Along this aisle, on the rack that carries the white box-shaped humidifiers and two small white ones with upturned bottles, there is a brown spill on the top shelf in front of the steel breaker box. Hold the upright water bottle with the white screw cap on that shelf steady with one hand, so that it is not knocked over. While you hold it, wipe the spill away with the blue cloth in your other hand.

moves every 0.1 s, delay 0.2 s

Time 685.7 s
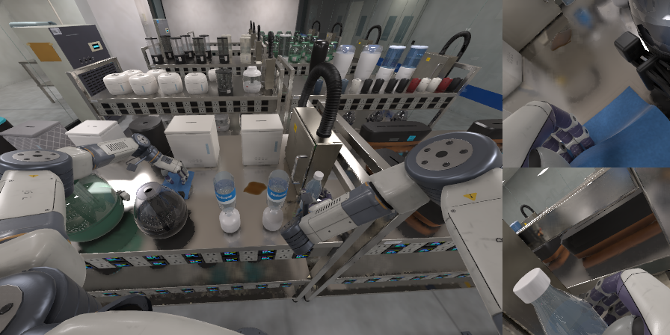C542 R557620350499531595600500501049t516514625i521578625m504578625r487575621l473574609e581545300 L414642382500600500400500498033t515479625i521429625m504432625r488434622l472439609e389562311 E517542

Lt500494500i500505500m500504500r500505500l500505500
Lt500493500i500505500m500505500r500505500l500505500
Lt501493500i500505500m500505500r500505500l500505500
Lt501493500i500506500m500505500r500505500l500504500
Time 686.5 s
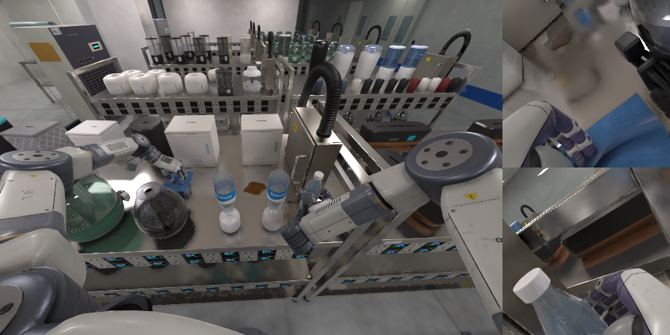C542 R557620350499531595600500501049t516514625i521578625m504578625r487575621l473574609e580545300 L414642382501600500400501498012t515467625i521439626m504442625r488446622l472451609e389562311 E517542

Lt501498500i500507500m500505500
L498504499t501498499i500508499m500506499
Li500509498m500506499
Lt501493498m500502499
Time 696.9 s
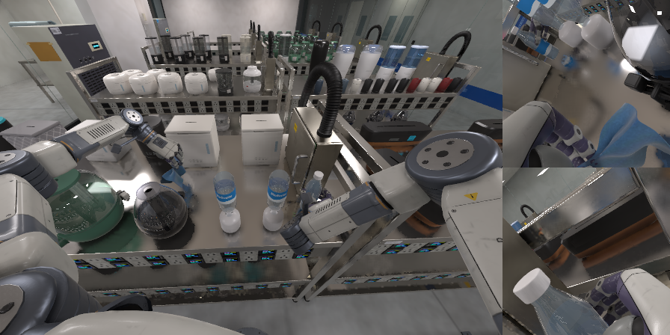C542 R557619350499531595600500501049t515514624i521578625m504578625r488575621l473574609e581545300 L414618382508597521406500535000t513462624i521447626m502447626r487452622l472451609e384560306 E517542

L502541502
L507537501
L508530500
L506524500
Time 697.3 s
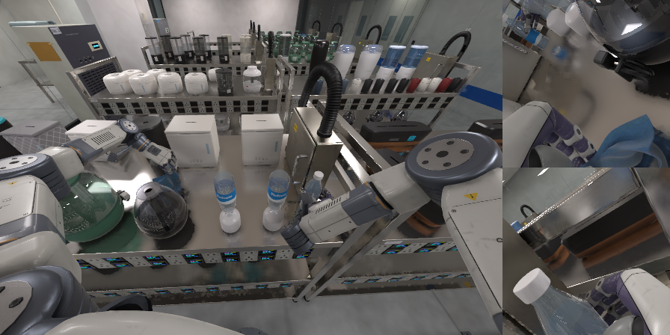C542 R557620350499531595600500501049t515514624i521577625m504578625r488575621l473574609e581545299 L409631384507598520406500534000t513462624i521447626m502447626r487452622l472451609e387565308 E517542

Rt501517498r500498500 L504514500
hold
hold
hold
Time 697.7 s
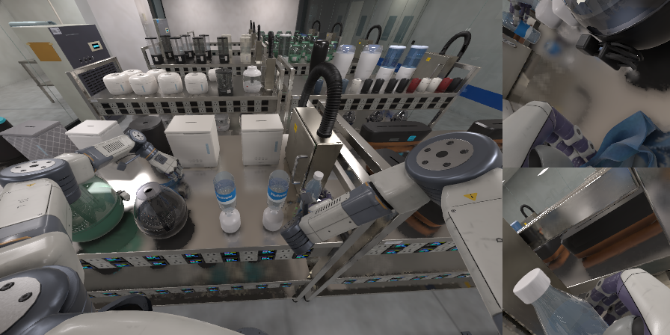C542 R557620350499531595600500501049t515514624i521577625m504578625r488575622l473574609e581545299 L411639384507598521406499534000t513462624i521447626m502447626r487452622l472451609e389567309 E517542

hold
hold
hold
hold
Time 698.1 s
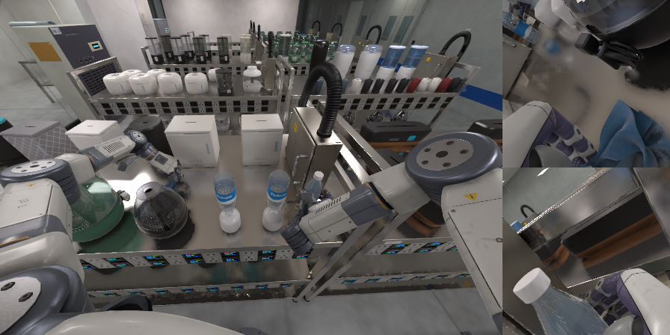C542 R557620350499531595600500501049t515514624i521577625m504578625r488575622l473574609e581545300 L411639384507598521406499534000t513462624i521447626m502447626r487452622l472451609e389567310 E517542

Rt501513498i500494499m500495499 Lt506466483i498519491m503511494
Rt500504500i500498500m500498500r500499500 Lt504479491i499508496m502501498r499492501l497492502
Rt500499500i500501500m500501500r500501500l500501500 Lt502508500i500486501m501482501r499476502l497479503
Rt500497500i500503500m500503500r500504500l500504500 Lt501529500i500469500m500471499r499470500l499468501
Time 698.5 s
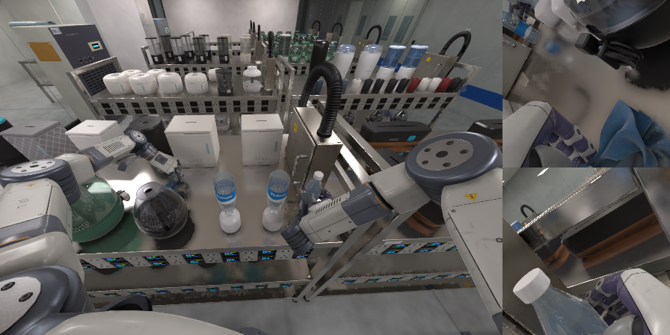C542 R557620350499531595600500501049t515514624i521578625m504578625r488575622l473574609e581545300 L411639384507598521406499534000t514462624i522447626m503447626r487452622l472451609e389567309 E517542

Rt500496500i500505500m500505500r500506500l500506500 Lt501533501i499472500m501474499r500470499l502473499
Rt500484500i500518500m500517500r500519500l500521497 Lt500525500i499481499r501484498
Rt500481500i500518500m500520500r500520500l499523495 Lt500509499r501492498l503492498
Rt500486500r500518500
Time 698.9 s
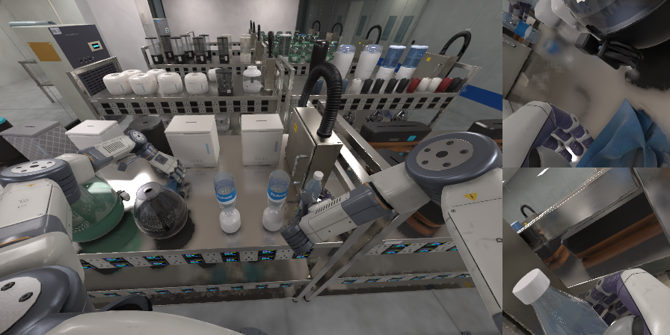C542 R557620350499531595600500501055t515511624i521580625m504581625r488579622l473577609e581545300 L411639384507598521406499534046t515482625i522422627m504421626r486423623l470421611e389567309 E517542

Ri500506499
Ri500503500l500502499
hold
hold
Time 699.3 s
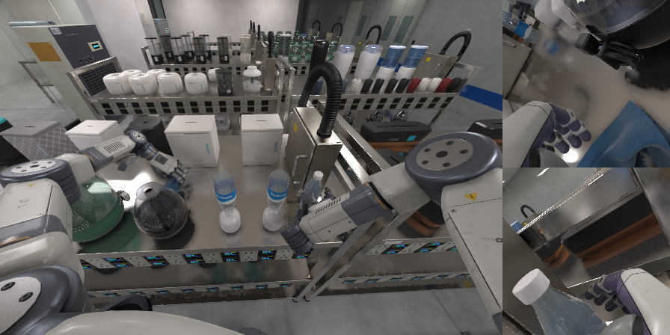C542 R557620350499531595600500501092t515493625i521599625m504600625r488601622l472600605e581545300 L411639384507598521406499534060t515491624i520416626m504416625r487415621l473414609e389567309 E517542

hold
R500499494 L500493500
R499497487 L500484500
R498495478 L500473500
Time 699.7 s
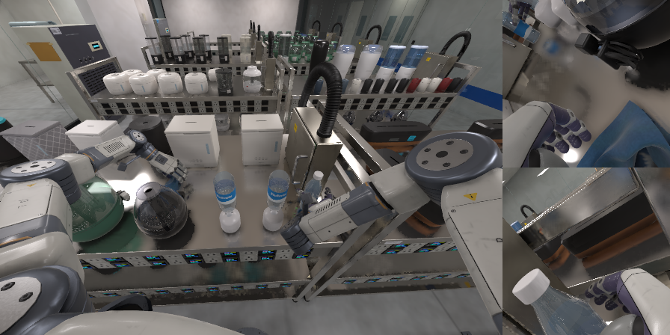C542 R557620350499531595600500501092t515493625i521601626m504601625r488601622l472600604e581545300 L411639384507598521406499534060t515491624i520416626m504416625r487415621l473413609e388567309 E517542

R496491472 L500466499
R490480469 L501458499e492482494
R484468470 L501452498501499499500
R482456477501499500500 L502448496502498498500
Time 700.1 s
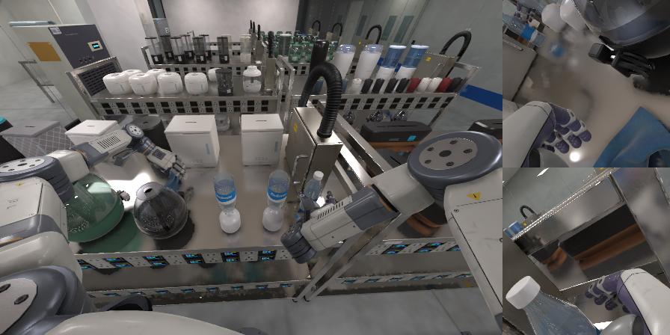C542 R556618343499531595600500501092t515493625i521600626m504601625r488601622l472600604e582545299 L411631384507598521406499534060t515491624i520416626m504416625r487415621l473413609e386564308 E517542

R486450486 L501449492503497497500
R493445494 L503449489505496496500
R500443499500499500500 L504450487506496495500
R503443501502498500500 L505455487506495495500
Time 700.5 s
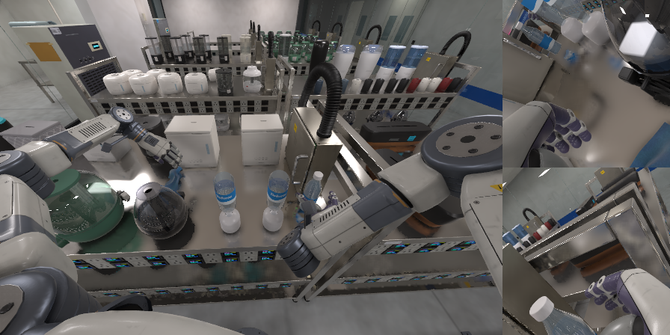C542 R550601334498531595600500502092t515493625i521600626m504601625r488601622l472600604e582533297 L412610382509597524405501532060t515491624i520416626m504416625r487415621l473413609e380557301 E517542

R504445502504497500500 L504462488506496495500
R502452501507498500500 L504471491505497496500
R501458501508498500500 L502479494503498497500
R500468501507499500500 L501489497
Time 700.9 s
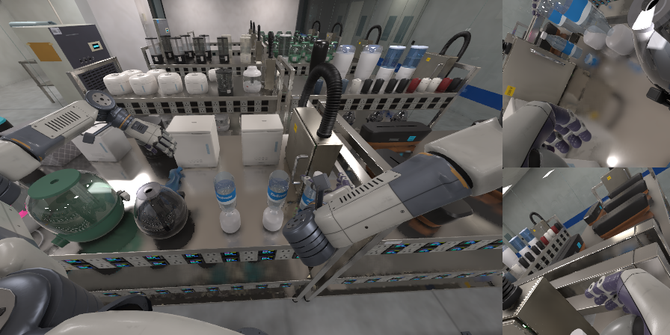C542 R551580334496528596600500504092t515493625i521600626m504601625r488601622l472600604e588517289 L414594378513594533404504526060t515491624i520416626m504416625r487415621l473413609e374554292 E517542

R500476501506499500500
R500488501 L500500500500500500500
hold
hold
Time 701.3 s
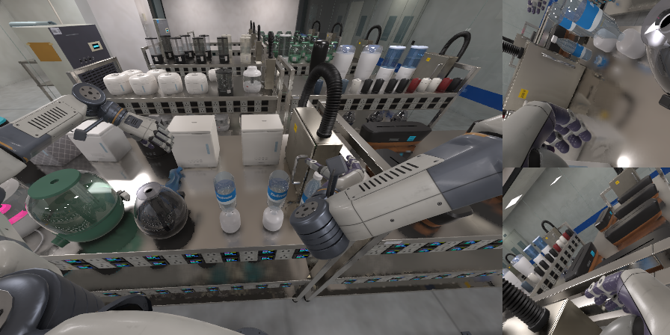C542 R551568334495520598600500506092t515493625i521600626m504601625r488601622l472600604e590512284 L414590376514593534403505525060t515491624i520416626m504416625r487415621l473413609e373554291 E517542

R500500500
L500500500
hold
hold
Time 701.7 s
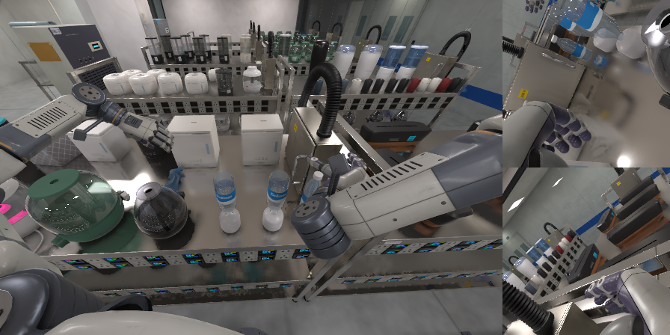C542 R551568334494519598600500506092t515493625i521600626m504601625r488601622l472600604e590512285 L414590376514593535403505525060t515491624i520416626m504416625r487415621l473413609e373554291 E517542

hold
hold
hold
hold
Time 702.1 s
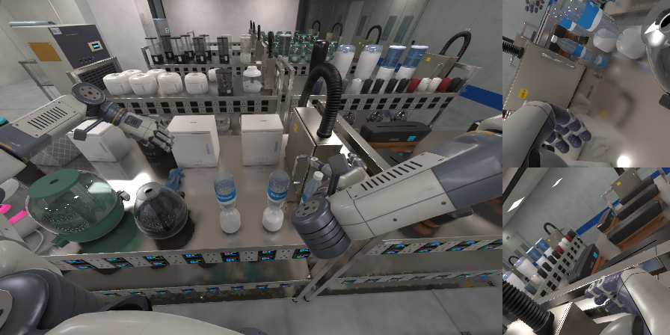C542 R551568334494519598600500506092t515493625i521600626m504601625r488601622l472600604e590512284 L414590376514593535403505525060t515491624i520416626m504416625r487415621l473413609e373554291 E517542

hold
hold
hold
hold
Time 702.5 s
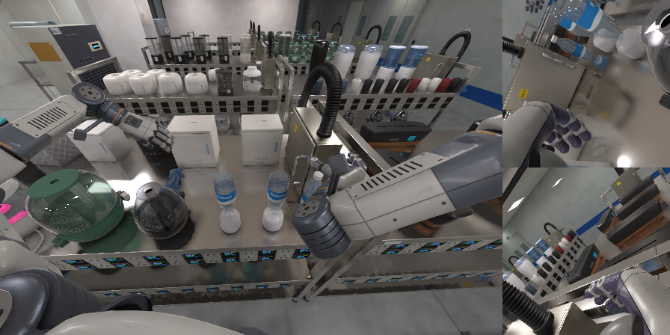C542 R551568334494519598600500506092t515493625i521600626m504601625r488601622l472600604e590512285 L414590376514593535403505525060t515491624i520416626m504416625r487415621l473413609e373554291 E517542

hold
hold
hold
hold
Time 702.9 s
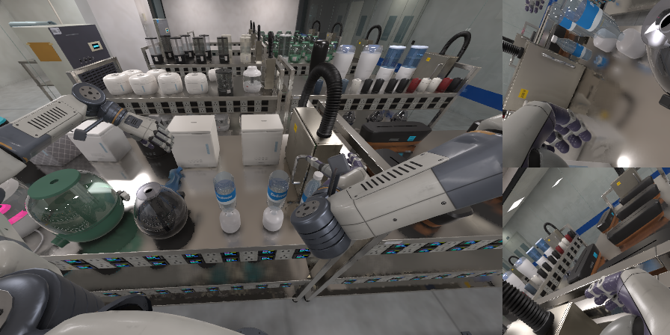C542 R551568334494519598600500506092t515493625i521600626m504601625r488601622l472600604e590512285 L414590376514593535403505525060t515491624i520416626m504416625r487415621l473413609e373554291 E517542

done
